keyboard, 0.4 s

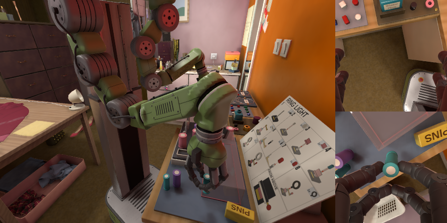R 90 367 297, 0 100 -1, 68 -1 -73, 16, tips 18 -16 146, 18 16 146, -18 6 142, -18 -6 142. L 262 345 895, 39 91 -17, -46 4 -88, 126, tips 18 74 147, 18 -74 147, -18 -74 147, -18 74 147. Base. Camera 495, -1 45 89, 100 3 0

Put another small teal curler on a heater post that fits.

R> a4 r45 w47 e5 x14 thumb 0 -8 4 index 0 12 6 middle 0 12 6 ring 0 -12 6
